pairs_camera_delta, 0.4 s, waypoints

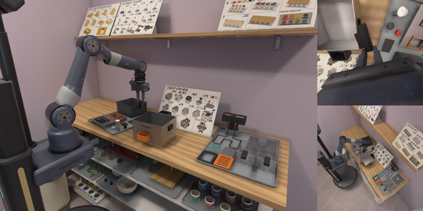R -118 -30 1237, 0 95 31, -97 -8 24, 21. Base. Camera 563, 0 -95 -31

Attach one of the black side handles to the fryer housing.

position x=-2 y=+44 z=-12 rotation rx=-0.1 ry=+15.4 rz=+4.8 grip=-21 | base forward=+0 left=+0 turn_left=+0.0
